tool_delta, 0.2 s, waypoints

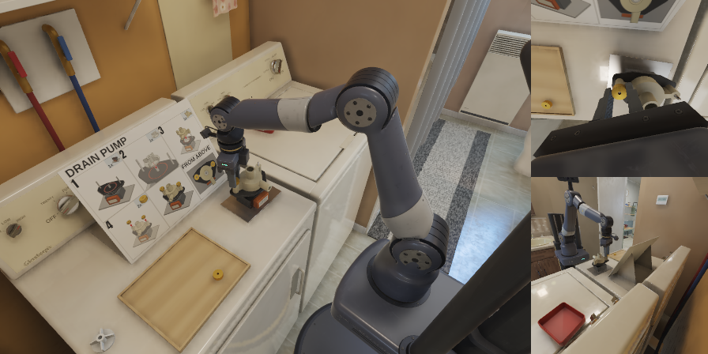R -93 637 662, 0 100 0, 24 0 97, 25. Camera 757, 0 69 73, 100 0 0

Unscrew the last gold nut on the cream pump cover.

R500500500500500456496
